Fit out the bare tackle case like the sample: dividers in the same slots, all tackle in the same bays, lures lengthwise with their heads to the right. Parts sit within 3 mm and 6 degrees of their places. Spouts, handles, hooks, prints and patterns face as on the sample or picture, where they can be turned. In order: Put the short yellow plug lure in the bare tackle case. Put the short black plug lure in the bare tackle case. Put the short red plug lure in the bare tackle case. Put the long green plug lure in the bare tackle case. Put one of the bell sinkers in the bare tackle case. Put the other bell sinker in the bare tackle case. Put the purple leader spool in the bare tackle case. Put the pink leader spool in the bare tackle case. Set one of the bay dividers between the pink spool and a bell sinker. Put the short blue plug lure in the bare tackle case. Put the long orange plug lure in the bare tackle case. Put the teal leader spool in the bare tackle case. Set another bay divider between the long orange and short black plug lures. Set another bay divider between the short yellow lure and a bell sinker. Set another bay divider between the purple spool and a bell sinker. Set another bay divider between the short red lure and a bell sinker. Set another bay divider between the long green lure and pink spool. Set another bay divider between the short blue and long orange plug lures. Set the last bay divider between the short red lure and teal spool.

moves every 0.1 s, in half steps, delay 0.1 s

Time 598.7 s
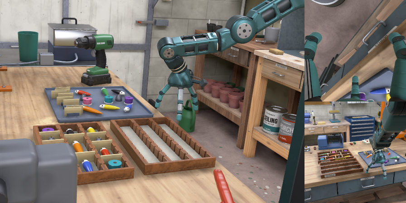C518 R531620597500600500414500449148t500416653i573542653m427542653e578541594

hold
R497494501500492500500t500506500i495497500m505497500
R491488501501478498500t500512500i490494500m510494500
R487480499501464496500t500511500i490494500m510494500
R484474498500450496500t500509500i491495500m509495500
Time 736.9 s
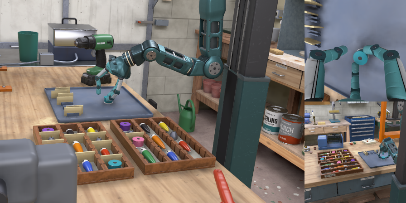C518 R462616614461592499592539502041t500472652i525514653m474515652e562584635

Rt500509497i488493495m512493495
hold
R500498500
R500482500t500494503i500500501m501500501
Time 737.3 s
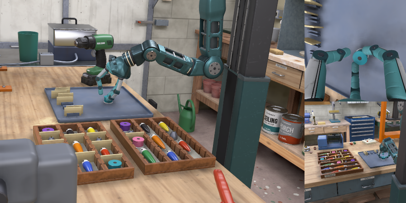C518 R462616614461592499592539502033t500480650i523513652m476514652e562584635

R500464500
R502454494
R508454486500498500500
R524466463498496499500m503499500
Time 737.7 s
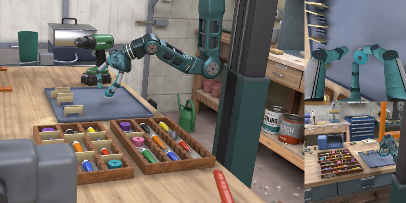C518 R463610613460592499592540501038t500474652i524514653m475514653e561585635

R540478437497494498500
R554488415495492496500i498499499m503498499
R564496403494492498500i497498499
R566500397494490498500
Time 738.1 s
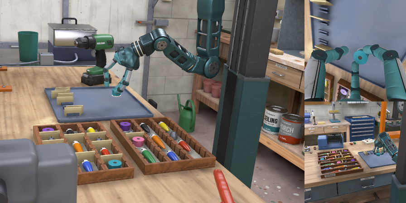C518 R471604600462592496592538505038t500474653i525514653m476514653e559585637

R568500395495490496500m503498499
R566500397494490498500i496498499
R566500394492490497500
R566502394494490495500i496498498m504498498
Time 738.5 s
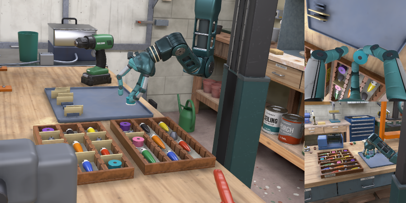C518 R487604575463592489592538510038t500474653i524514653m476514653e554585637

R568500395495490496500
R568500395494490498500i496498498
R568500395492490497500i495497498
R566500397492490497500
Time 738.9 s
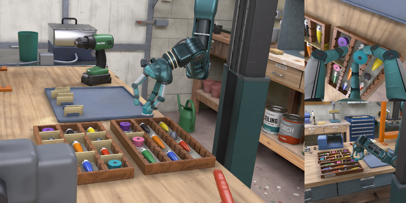C518 R502604551465592482592537515038t500474653i524514652m476514653e550585625

R566500397494490498500i495497499
R568500395494490498500
R566500397493490499500m505497498
R566500397493490499500
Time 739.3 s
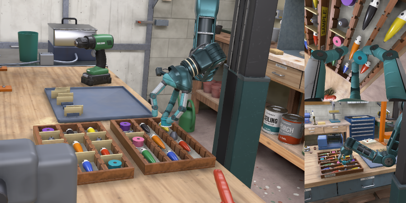C518 R517604528468592476591537520037t500474653i524514653m476514653e551582609

R565498398494490498500i495497498
R560500405494490498500
R553506417493492499500
R540516440496494499500i494497498
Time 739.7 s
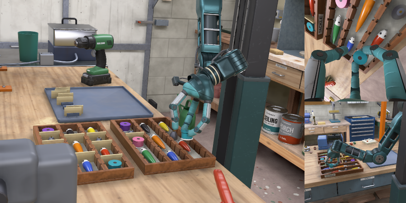C518 R531604506470591470589538525037t500474653i524514653m476514652e556576593

R524520463497496500500
R511512483
R502504497498498499500
Rm506497498
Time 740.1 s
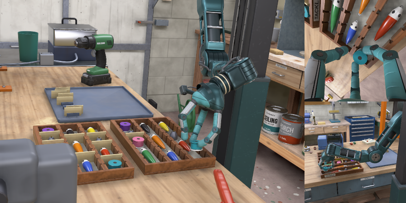C518 R536607499470590468588539526037t500474653i524514653m476514652e558572586

hold
Ri494496498
hold
R502508501
R504518501
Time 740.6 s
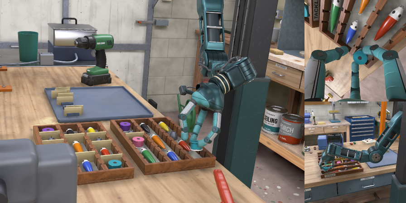C518 R536607499471590468588538527037t500474653i524514653m476514652e558572587

R503526502m506496498
R502526501
R500522500i493496497
R500516500
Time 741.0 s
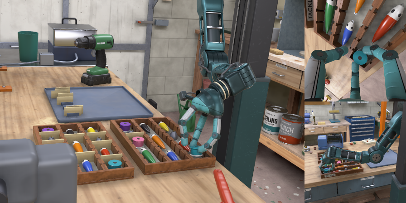C518 R536612499471590468589538527037t500474653i524514653m476514652e558573588

R500510500m507496498
R500506500t500497500i496497498m505497499
Rt500493500i500500498m500500499
Ri501501498
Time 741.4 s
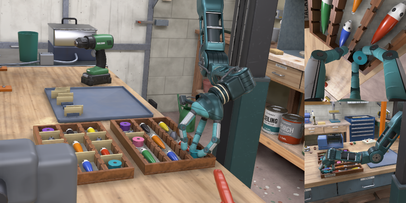C518 R537615499471590468588538527038t500473653i523513652m476514653e558573588

Ri502501499m499501498
Ri502501500m499501499
Ri502501500m498501499
Ri503501501m497502501
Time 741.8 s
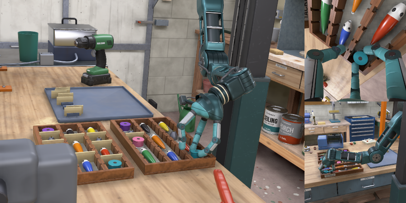C518 R537615499471590468588538527045t500467653i526515651m475515651e558573588

R499496502
R500494500i502501501
hold
hold
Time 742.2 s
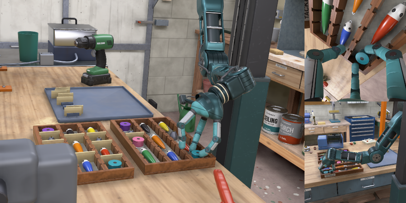C518 R536614499471590467589538527048t500467653i528516652m472516652e558573588

hold
R506496499
R510492497
R509494495
R505498494
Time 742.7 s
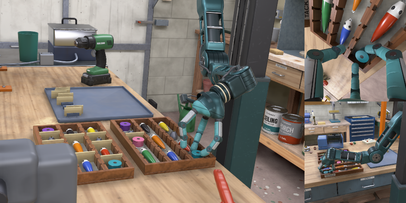C518 R538614499471590468589538527049t500467653i528516652m472516652e559572587

R501500496
hold
hold
hold
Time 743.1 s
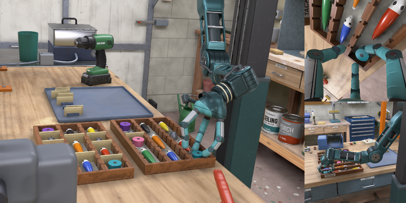C518 R538613498471590468588538527049t500467653i528516652m472516652e559572586

R500478500
R500460500503498500500
R503466500508490496500
R504482501516480490500t500503500i498499500m502499500
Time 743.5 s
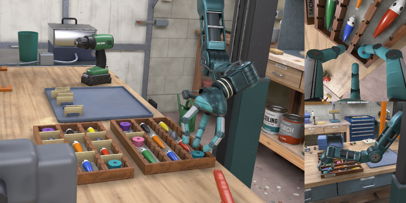C518 R538609498471590468588538527049t500467653i528516652m472516652e559571586

R507492501524466483500t500509500i494496500m507496500
R510496500527452475500t500511500i490494500m509495500
R513498500528444468500t500505498i493496498m507496498
R513498500527440465500t500501500i499500500m501499500
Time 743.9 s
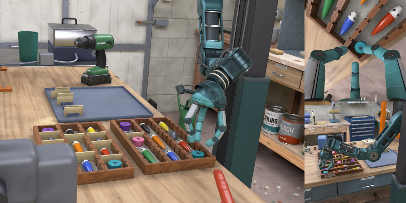C518 R541607498490597478582521553036t500475653i523514652m477513652e555571584

R513502500522442466500t500502500i498499500m502499500
R513508500513450467500t500507498i493496497m507496497
R510514500508464473500t500501501i500500501m501500501
R507516501504476482500t500502500i498499500m502499500
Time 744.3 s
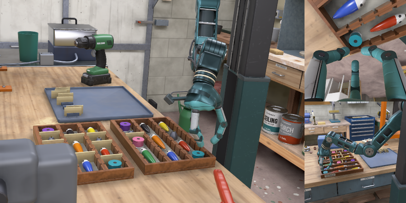C518 R544607499516599495558495582029t500477652i520512652m480512652e547567579

R504512501502488491500t500508497i491495496m509495496
R502504501t500501500i499500500m501499500
Rt500497501i502501502m497502502
hold
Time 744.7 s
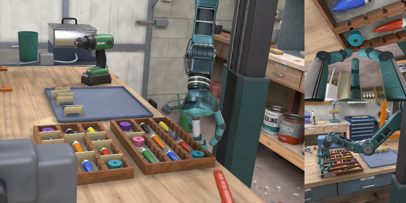C518 R545610499528596501543486589013t500485650i513507649m488507649e545566578

R500502500i503502502
R502512501
R502522501
R502520501
